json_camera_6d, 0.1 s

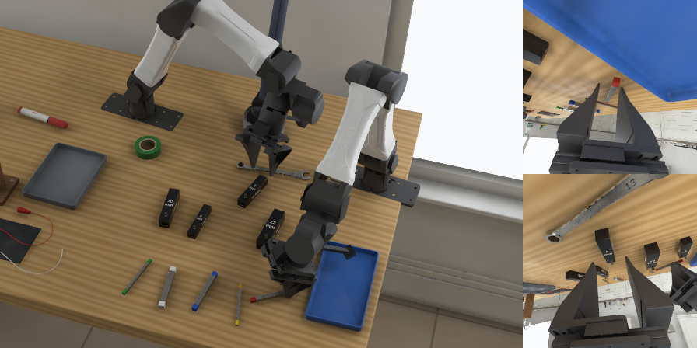R 5 -15 1939, -31 91 26, 84 40 -36, 45. L 53 231 1766, -53 68 51, 27 71 -65, 30. Camera 1444, 2 -69 -72
{"right": {"position": [0.005, -0.015, 1.939], "rotation": [0.437, -0.108, 0.893, 0.843, 0.396, -0.364], "gripper": 0.045}, "left": {"position": [0.053, 0.231, 1.766], "rotation": [0.803, 0.202, 0.560, 0.275, 0.709, -0.650], "gripper": 0.030}}

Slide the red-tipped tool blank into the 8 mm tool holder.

{"right": {"position": [0.003, -0.013, 1.943], "rotation": [0.434, -0.109, 0.894, 0.843, 0.400, -0.361], "gripper": 0.045}, "left": {"position": [0.053, 0.231, 1.766], "rotation": [0.803, 0.201, 0.561, 0.276, 0.709, -0.649], "gripper": 0.030}}
